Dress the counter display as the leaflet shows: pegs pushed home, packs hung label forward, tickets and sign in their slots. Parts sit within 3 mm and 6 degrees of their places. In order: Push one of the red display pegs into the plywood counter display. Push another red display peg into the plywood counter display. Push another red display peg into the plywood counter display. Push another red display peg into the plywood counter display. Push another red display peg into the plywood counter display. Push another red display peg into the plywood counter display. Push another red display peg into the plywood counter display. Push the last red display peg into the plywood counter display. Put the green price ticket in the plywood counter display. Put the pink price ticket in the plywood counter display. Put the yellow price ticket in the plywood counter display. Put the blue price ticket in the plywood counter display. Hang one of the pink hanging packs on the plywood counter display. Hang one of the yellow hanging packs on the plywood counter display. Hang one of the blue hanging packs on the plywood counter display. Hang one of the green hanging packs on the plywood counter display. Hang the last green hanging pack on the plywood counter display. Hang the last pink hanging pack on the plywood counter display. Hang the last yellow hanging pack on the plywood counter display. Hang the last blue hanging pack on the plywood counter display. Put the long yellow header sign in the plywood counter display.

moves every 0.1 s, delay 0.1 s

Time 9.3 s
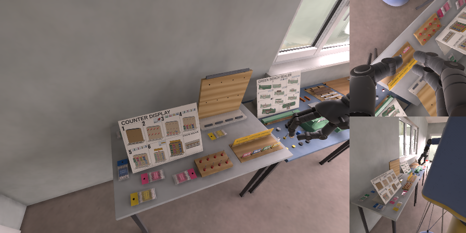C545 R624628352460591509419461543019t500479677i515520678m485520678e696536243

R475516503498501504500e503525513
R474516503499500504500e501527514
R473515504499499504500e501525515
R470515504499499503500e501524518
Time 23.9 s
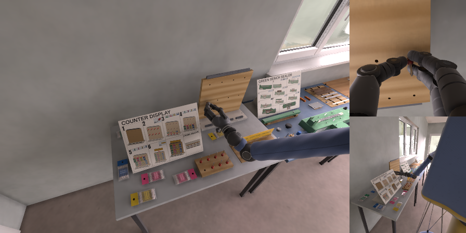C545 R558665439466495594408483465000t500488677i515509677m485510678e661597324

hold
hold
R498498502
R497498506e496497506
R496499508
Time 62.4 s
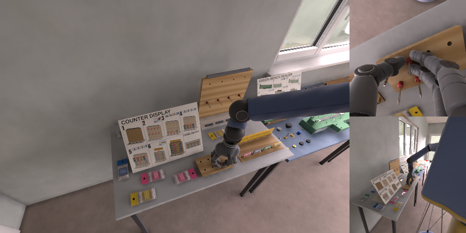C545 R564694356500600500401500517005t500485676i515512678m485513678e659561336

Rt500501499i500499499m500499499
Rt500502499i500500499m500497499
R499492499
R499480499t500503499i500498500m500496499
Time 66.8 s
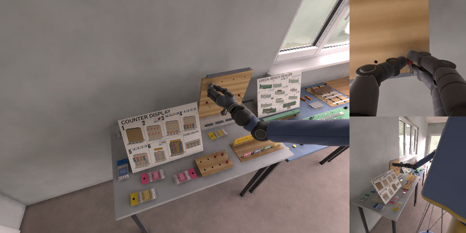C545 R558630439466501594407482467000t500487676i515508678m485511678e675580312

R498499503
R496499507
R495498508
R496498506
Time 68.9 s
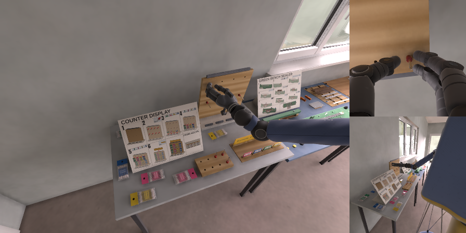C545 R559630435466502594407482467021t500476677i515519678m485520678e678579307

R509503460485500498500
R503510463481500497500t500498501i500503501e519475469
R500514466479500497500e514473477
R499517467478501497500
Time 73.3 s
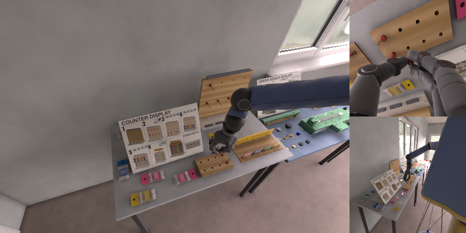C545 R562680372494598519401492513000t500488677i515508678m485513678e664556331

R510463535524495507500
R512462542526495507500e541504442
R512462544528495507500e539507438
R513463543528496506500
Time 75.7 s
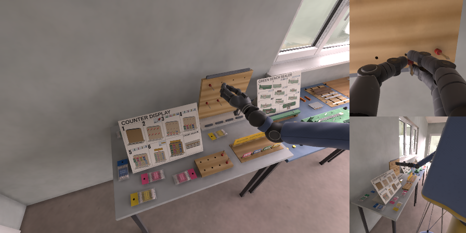C545 R577631439468500595407483469000t500488677i515508678m485513678e681576303

R502500509501498500500
R502500509501498500500
R501500507500498500500
R499498505
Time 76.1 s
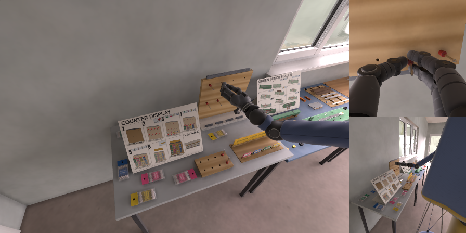C545 R578632443466499594407483466000t500488677i515508678m485513678e680576304

R498497503
R497498502
R497498502
hold
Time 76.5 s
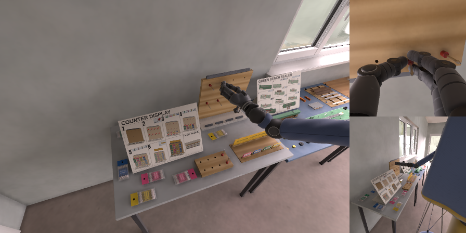C545 R577631445465499594408483466000t500488677i515508678m485513678e680576305

hold
hold
R498499503
R497499506
R496498507
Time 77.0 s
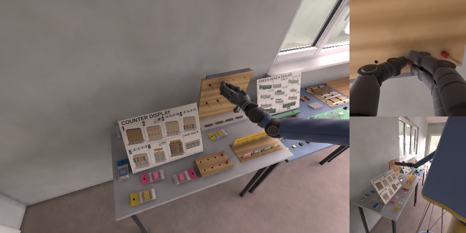C545 R577632446465499594408483466000t500488677i515508678m485513678e679576306

R496498507
R497498504
hold
hold
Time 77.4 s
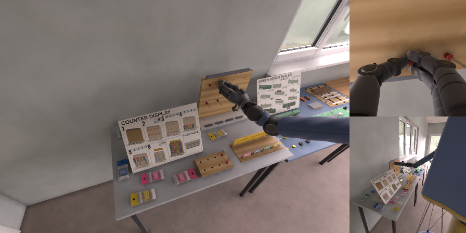C545 R576632449466499594408483466000t500489676i515508678m485513678e678577307

Rt500501499i500500499m500498499
Rt500496500i500505500m500502499
Rt500491500i500510500m500506499
Rt500489501i500512501m500507500
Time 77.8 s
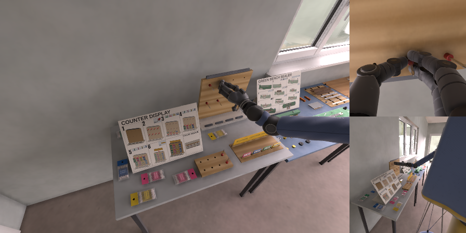C545 R576632449466499594408483466002t500488675i515511677m485514678e678577307

Rt500488502i500511501m500507501
Rt500489503i500508501m500506501
Rt500490503i500506501
Rt500490502
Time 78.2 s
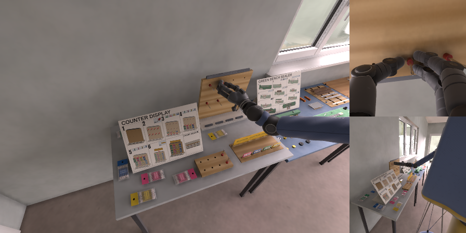C545 R576632449466499594408483466017t500481675i515522678m485521678e678577308

R499498500i500501500m500499500
R500498498t500491503i500499500
R503498489t500500501i500498499m500498499e504497494
R508498475t500507499i500495499m500496499e510496483
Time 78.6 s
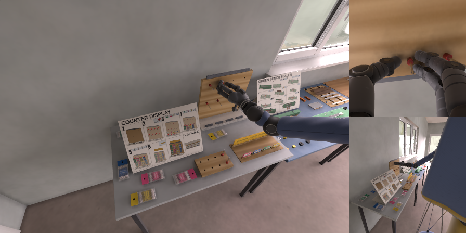C545 R577632447466499594408483466025t500474677i515522678m485521678e679576306

R511498464498500500500t500512496i500493498m500495498e516493472
R512499459493500499500t500509497e519487465
R508502457487500498500t500498501i500501501m500502501e521481459
R503509455480500497500e520478457
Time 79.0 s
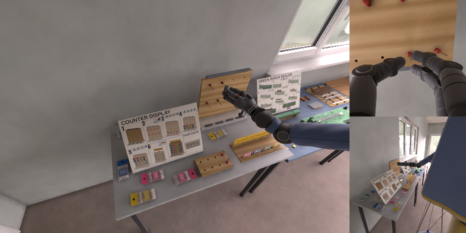C545 R581633430466510594407480469010t500484675i515516677m485517677e687570292

R499515453475500496500i500504501e517477460
R496520452474501496500
R494523453474501496500t500499500
R493523455474502495500
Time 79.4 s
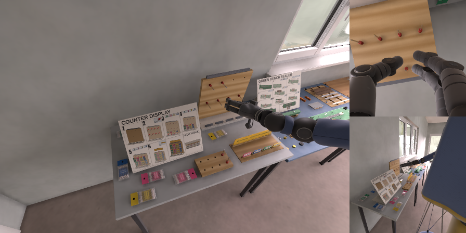C545 R580642410469543585406475479018t500479677i515520678m485520678e692563279

R494522458475502495500
R494522459475503495500
R494523459474503494500
R494523459474504494500e489489536
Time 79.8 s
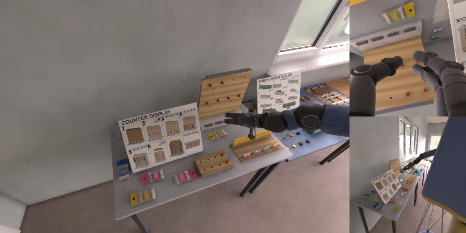C545 R578653392476572565403475491019t500479676i515520678m485520678e691560283

R494524455473505493500e482487545
R493527451471505492500e478487554
R493530451470506491500e471490560
R493531455470507490500
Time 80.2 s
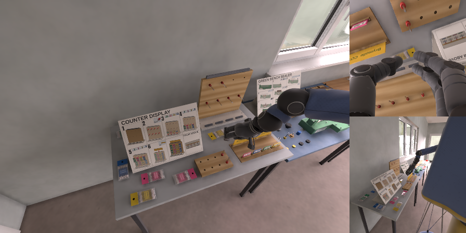C545 R576666371487593533402484507019t500479676i515520678m485520678e683555303

R494529467472506490500
R496525480476505491500
R497515490484504493500
R498505496
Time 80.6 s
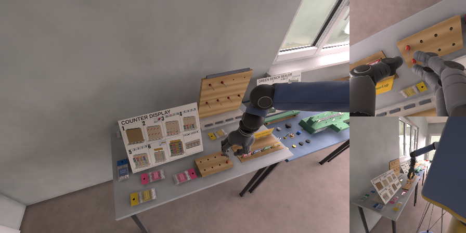C545 R575677359499600502401499517019t500479676i515520678m485520678e670555323

R499499499498500499500
hold
R498499500t500502500i500498500m500498500
R498511500t500502499m500498499e499504502
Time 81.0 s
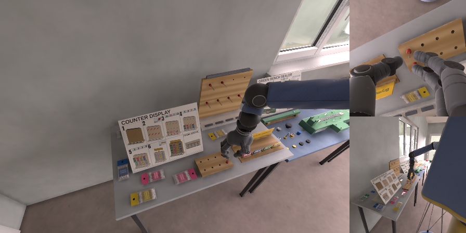C545 R575677360500600500401500517019t500479676i515520678m485520678e669555324

R499524500t500501500i500499500m500498500
R499532499t500502500i500499500m500498500
R499533498t500500501m500500501
R499525499e498511502
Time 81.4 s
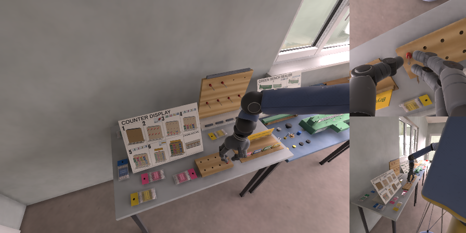C545 R575690359500600500401500517015t500481676i515519678m485518678e667561327

R500515499e500505500
R499506498e501504498
R499501498m500500499
hold
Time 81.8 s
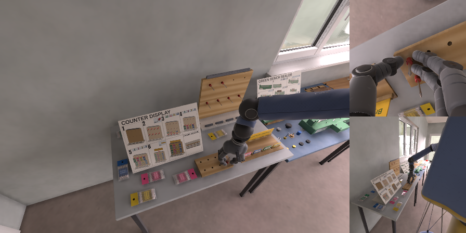C545 R575695359500600500401500517015t500480677i515518678m485518678e666563328

hold
Rt500506500i500495500m500495500
Rm500496500
Rm500496500
Rt500506500i500495500m500495500
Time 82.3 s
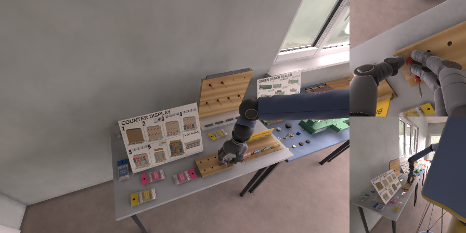C545 R575695359500600500401500517007t500485677i515515678m485515678e666563328

Rt500506499i500495500
Rt500501499m500501500
Ri500495500m500501500
Rt500504499i500499500m500496499
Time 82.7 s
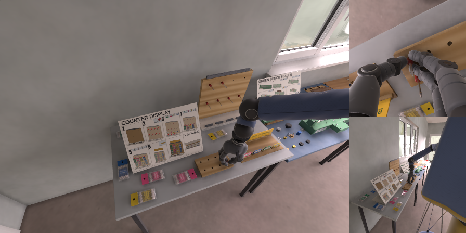C545 R575695360500600500401500517002t500488677i515510678m485514678e666563328

R499495499t500505499i500500499m500495499
R499483499
R500471500503500501500i500500499
R503463502510498503500
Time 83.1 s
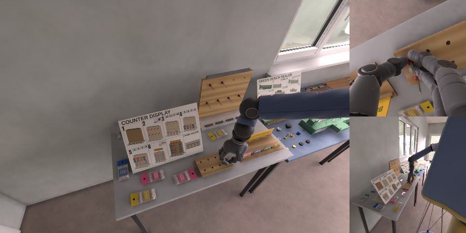C545 R575690359500600501401500517000t500489677i515510677m485513679e668560325

R507460508516496505500
R513460516520496506500
R517462524522496506500e539496432
R519463534524495507500e536499428
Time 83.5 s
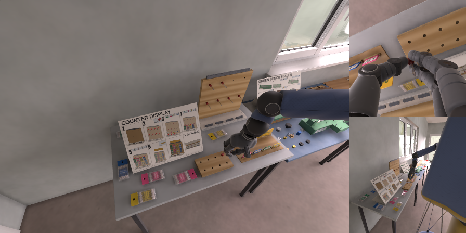C545 R579674366492597525401489511000t500490677i515510677m485513679e683557303

R519464542526495507500
R517468547526496506500
R515467551526496506500
R512470552526496505500
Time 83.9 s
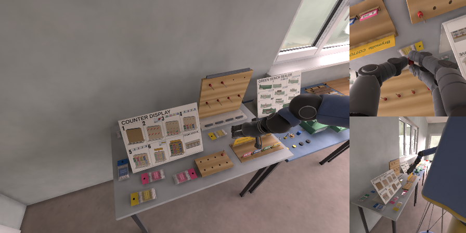C545 R586659386482581556402479498000t500490677i515510677m485513679e692559279

R512470553527497505500
R511470553527497505500
R512471553526497505500
R513471553526498504500e498506508
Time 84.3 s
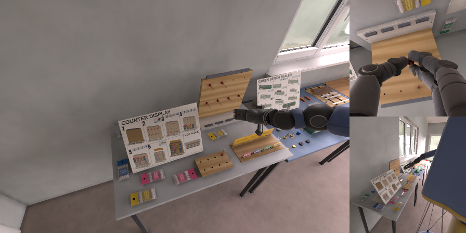C545 R592646409474554580404476485000t500490677i515510677m485513679e694561273

R512471554526498504500e494508520
R509474555527499504500e489513534
R506479553527499504500
R500487543523500503500
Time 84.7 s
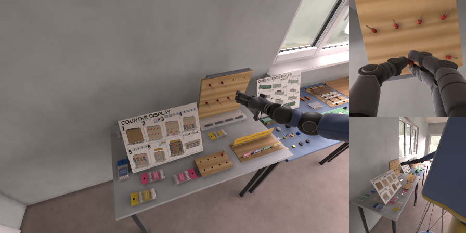C545 R596633433469520593406479474000t500490677i515510677m485513679e690565285

R495495531517500502500
R494498517510500501500
R496499506
R498498501
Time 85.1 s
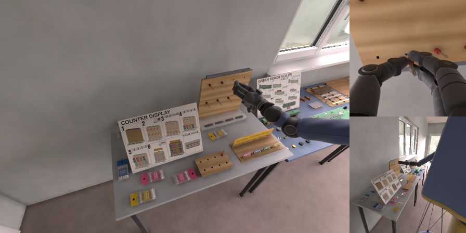C545 R596631445468501595407483469000t500490677i515510677m485513679e685571294

R498499501501501500500
hold
hold
hold
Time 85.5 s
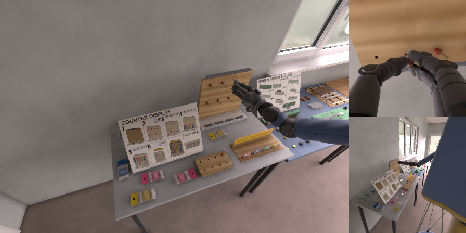C545 R596631446469500595406483469000t500490677i515510677m485513679e685571296

R499498499
R499498500
R501499504501496501500
R503500508502493501500
R504500509503493501500
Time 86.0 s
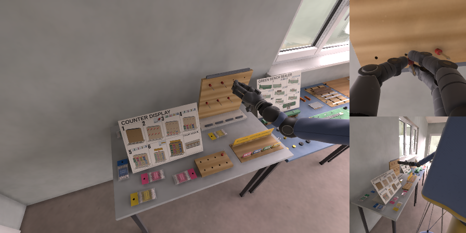C545 R596631447465499594408482466000t500490677i515510677m485513679e685572297

R502499507502494501500
R499499505
R498498504
R497498503
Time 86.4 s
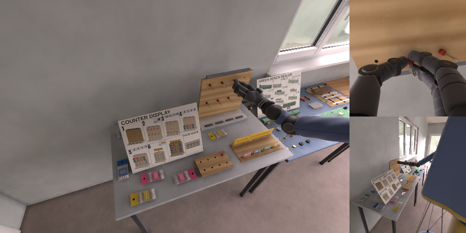C545 R597631450459496591410482459000t500490677i515510677m485513679e683572298

R498498502
Re498500504
hold
hold
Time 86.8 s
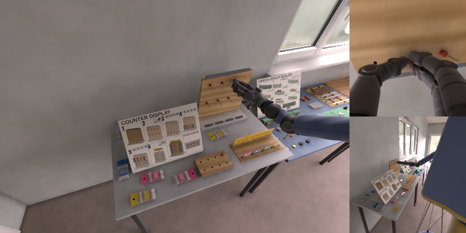C545 R596631452459496591410482459000t500490677i515510677m485513679e683572299

R499498499
hold
R498498502
R497498506
R496498508
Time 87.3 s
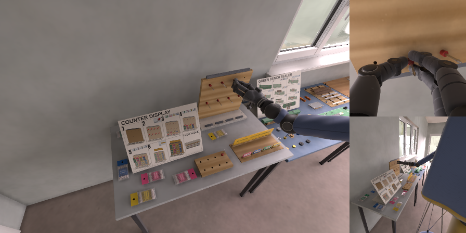C545 R596631453459497591410482459000t500490677i515510677m485513679e682572300

R496498507
R497498503
R497498502501500500500
hold
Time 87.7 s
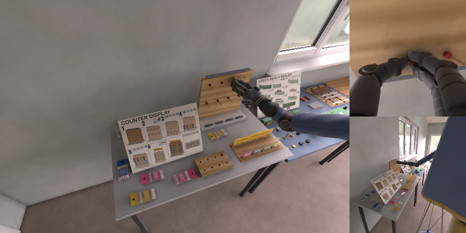C545 R596631455459497591410482459000t500491676i515510677m485513679e682573302

hold
Rm500497499
Rt500498500i500502500m500499499
Rt500492501i500507501m500504500
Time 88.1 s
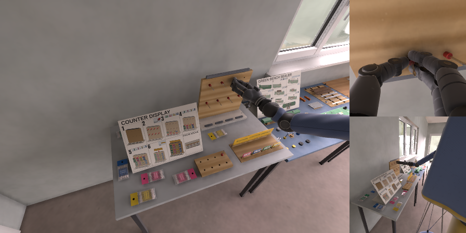C545 R596631455460496591410483460000t500491676i515510677m485513679e681573302

Rt500488501i500510501m500506500
Rt500487502i500510501m500507500
Rt500486502i500507500
Rt500485504i500503500
